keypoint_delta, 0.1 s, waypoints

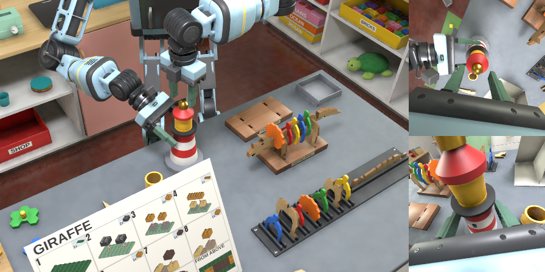R -45 960 1006, 76 43 -49, -54 0 -84, 70. L -38 824 1000, -1 100 0, 77 1 -63, 50. Base. Camera 1064, 1 69 72, 100 -2 0

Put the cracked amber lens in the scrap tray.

R481494507499500497504501505 L497483494501501500504501503 B500500500
